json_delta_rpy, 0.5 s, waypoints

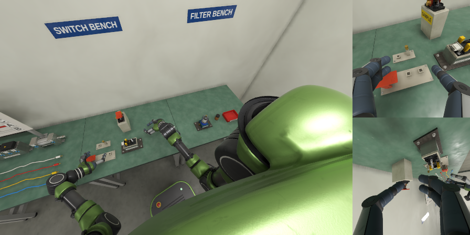R 580 -76 981, 54 61 -58, -74 67 1, 30, tips 0 -24 145, 12 23 147, -12 23 147. L 584 302 936, 77 -30 -56, -48 -86 -19, 84, tips 0 51 146, 12 -50 147, -12 -50 146. Base. Camera 95 -36 1732, 50 -29 -82, -51 -86 0

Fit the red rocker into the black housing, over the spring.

{"right": {"position": {"x": 0.2, "y": 0.2, "z": -0.1}, "grip": 0.24, "thumb": {"thumb_x": 0.0, "thumb_y": -0.1, "thumb_z": 0.1}, "index": {"index_x": 0.0, "index_y": -0.1, "index_z": 0.1}, "middle": {"middle_x": 0.0, "middle_y": 0.2, "middle_z": 0.2}}, "left": {"position": {"x": 23.6, "y": 81.3, "z": -46.4}, "rotation": {"roll": -3.7, "pitch": 2.5, "yaw": 12.7}, "thumb": {"thumb_x": 0.0, "thumb_y": 0.3, "thumb_z": 0.0}, "index": {"index_x": 0.0, "index_y": -0.4, "index_z": 0.0}, "middle": {"middle_x": 0.0, "middle_y": 0.2, "middle_z": 0.7}}, "base": {"forward": -0.1, "left": -0.1, "turn_left": 0.0}}
